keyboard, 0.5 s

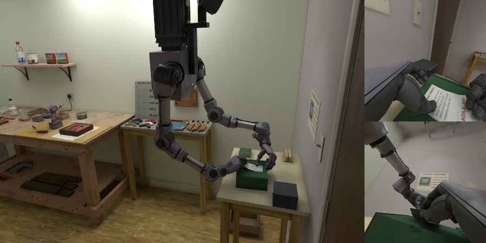R 328 708 1303, 82 37 45, 46 -88 -11, 0, tips 15 42 124, 21 53 126, 5 53 124, -12 43 56, -28 40 50. L 429 717 1278, -51 72 -47, -53 17 83, 52, tips 17 -13 124, 24 -80 125, 5 -80 125, -11 -40 66, -27 -38 60. Base. Camera 811, -1 32 95, 100 4 0

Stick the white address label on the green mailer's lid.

R> thumb 0 -1 1 index 1 1 0 L> f3 thumb -3 0 1
